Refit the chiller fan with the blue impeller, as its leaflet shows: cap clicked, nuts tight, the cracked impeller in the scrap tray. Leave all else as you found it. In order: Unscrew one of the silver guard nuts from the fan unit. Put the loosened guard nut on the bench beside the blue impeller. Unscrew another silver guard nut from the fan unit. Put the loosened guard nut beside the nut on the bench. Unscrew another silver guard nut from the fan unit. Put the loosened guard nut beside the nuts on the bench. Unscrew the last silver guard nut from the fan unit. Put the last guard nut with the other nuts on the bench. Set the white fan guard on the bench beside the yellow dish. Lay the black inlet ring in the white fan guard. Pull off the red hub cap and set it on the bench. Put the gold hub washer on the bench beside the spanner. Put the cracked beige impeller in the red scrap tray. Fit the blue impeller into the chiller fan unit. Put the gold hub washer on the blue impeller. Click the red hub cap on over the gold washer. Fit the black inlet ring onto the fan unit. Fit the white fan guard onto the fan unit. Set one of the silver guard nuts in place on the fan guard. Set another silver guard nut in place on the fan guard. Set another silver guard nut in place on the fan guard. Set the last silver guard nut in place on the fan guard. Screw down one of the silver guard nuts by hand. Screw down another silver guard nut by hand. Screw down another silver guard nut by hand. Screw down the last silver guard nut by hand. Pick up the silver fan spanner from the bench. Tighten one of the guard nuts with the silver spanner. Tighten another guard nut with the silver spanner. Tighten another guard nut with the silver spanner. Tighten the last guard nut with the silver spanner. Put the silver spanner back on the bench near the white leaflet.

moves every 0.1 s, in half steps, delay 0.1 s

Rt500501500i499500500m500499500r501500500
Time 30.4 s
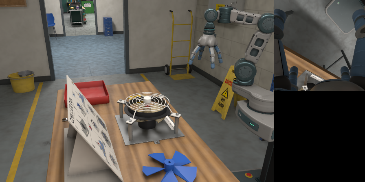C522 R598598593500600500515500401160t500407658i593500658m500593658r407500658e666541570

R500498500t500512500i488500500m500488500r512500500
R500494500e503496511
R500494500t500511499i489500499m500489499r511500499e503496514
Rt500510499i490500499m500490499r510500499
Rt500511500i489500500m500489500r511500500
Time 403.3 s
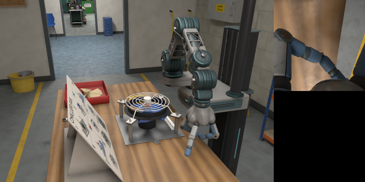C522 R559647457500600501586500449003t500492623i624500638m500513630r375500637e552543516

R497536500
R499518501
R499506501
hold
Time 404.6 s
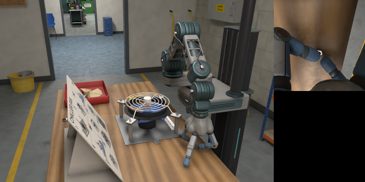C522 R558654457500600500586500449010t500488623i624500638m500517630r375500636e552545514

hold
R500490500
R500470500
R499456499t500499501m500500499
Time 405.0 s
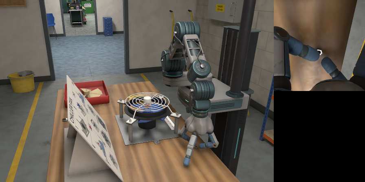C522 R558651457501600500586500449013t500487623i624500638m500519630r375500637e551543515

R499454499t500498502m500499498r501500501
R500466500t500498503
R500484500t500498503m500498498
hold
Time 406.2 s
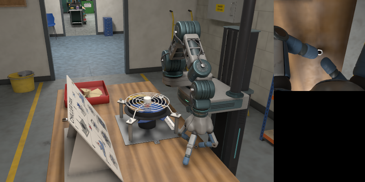C522 R558654457499600500585501448014t500484627i624500638m500517628r374500636e552544514

hold
Rr502500502
R499504501503500497500
R499504501r503500503
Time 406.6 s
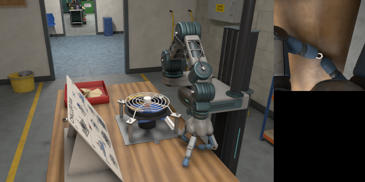C522 R558655457498600498585501448014t500484627i624500638m500517628r372500634e553545514

hold
Rt500505500m500495500r504500505
Rr504500504
Rt500505500m500495500
Rt500500499m500499498
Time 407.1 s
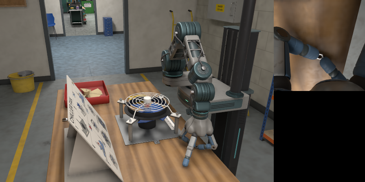C522 R558655457499600498585500448008t500487627i624500638m500514628r372500634e552545514

Rt500501498i498500502m500497496r505500505
Ri497500503r507500506
Rt500502499i496500504m500496498r507500507
Ri495500505m500498500
Rt500502500i494500505
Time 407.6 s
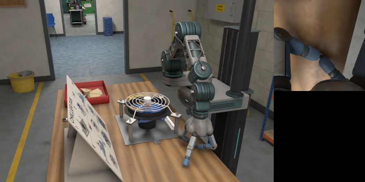C522 R558655457499600498585500448005t500488626i620500641m500512626r373500636e552544514

Ri497500503
Rt500502499m500498499r507500507
Ri499500501
R500500503
R500496503t500503498m500496498e494508500
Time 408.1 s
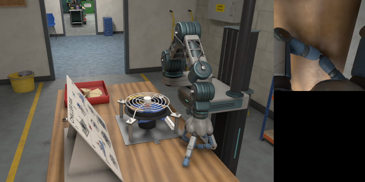C522 R558655457498600498585500448005t500488627i617500644m500512627r374500637e552544514

R500496503t500503497m500495497r507500507
Ri499500501m500495496r507500507
Rt500504497i498500501m500494495r508500506
Ri498500502m500493494r508500506
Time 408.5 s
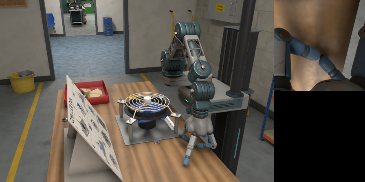C522 R558654457499600498585500448005t500489627i616500645m500512628r377500639e552545515

Rt500504497i497500502r507500506
Ri503500498r501500501
Rr503500503
Ri503500498r503500503
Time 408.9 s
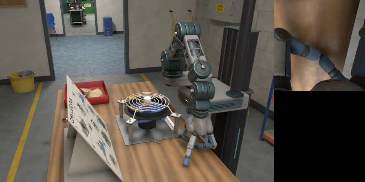C522 R558654457499600498585500448004t500489627i615500646m500512628r377500639e552545515

Ri503500498r503500503
Ri503500498
Rr502500502
Ri503500498r501500501
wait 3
R499480501
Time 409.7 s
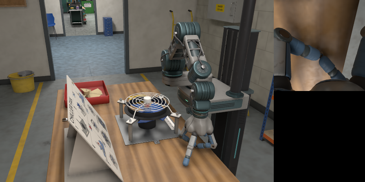C522 R558654457499600499585500448004t500489627i620500642m500512628r376500638e552545515

R499452501
R500420500i503500497r499500499
R500396500
R499380499501496499500
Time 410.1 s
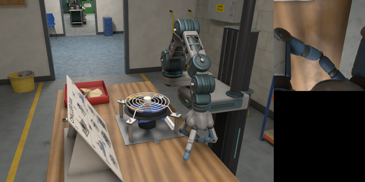C522 R558645458500600499585500448004t500489627i621500641m500512628r377500639e551541518

R491376503503488500500i503500497
R463384508503478500500
R432398514504470499500i503500497
R404422519503464497500
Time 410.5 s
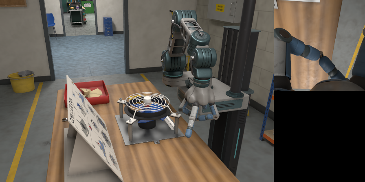C522 R553617458500600500591500458004t500489627i624500638m500512628r376500638e548532529

R387442522503462497500
R378460525503462500500
R374474526503464500500
R374490526501464499500
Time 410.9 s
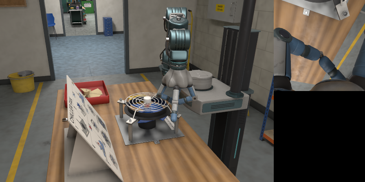C522 R529606463501600502599499485004t500489627i626500636m500512628r376500638e539531533

R374500526501464499500
R375516525501464499500e449528497
R381532525501466499500e446534494
R405552521501466499500
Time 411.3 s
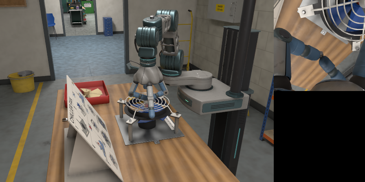C522 R502607469503600504599497512004t500489627i626500636m500512628r376500638e527537532

R436566512500466500500
R470566504500478500500
R490556501
R500532500500498503500
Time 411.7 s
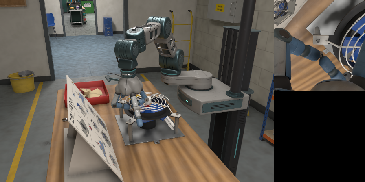C522 R490618471503600505595495531004t500489627i626500636m500512628r376500638e522541530

R503510500
R503500500499500501500
hold
hold
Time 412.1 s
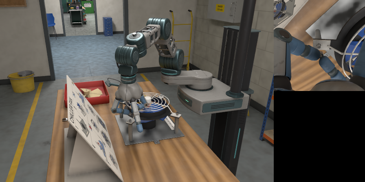C522 R490622471502600505595496531004t500489627i626500636m500512628r376500638e522542530

R500516500
R500530500
R500524500
hold
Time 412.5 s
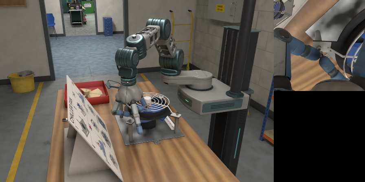C522 R490626471503600505595496531004t500489627i626500636m500512628r376500638e522543529

hold
hold
hold
R499500501
R499500501500502500500
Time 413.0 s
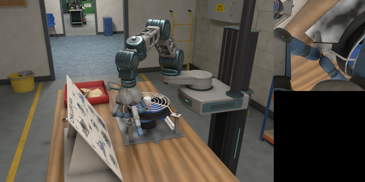C522 R490627471502600505595496531004t500489627i626500636m500512628r376500638e522543529

R499502501
R500504500
R500506500
R500506500
